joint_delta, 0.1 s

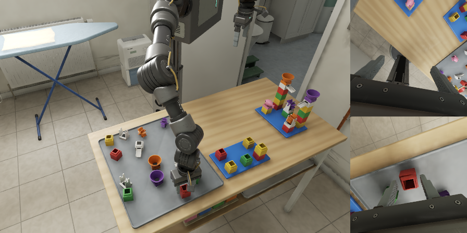R joints 69 64 -121 63 -40 11 -47, 400 -651 48, 0 0 -100, -59 -81 0, 54. L joints 122 -4 -97 126 -63 21 -137, 317 -12 412, 0 0 -100, 0 -100 0, 110. Torso joints 917. Base. Camera 656 -1144 953, -39 62 -68, 85 53 1

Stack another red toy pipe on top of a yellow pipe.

R475484503475520508503500 L500500500501500500500500 B500500500
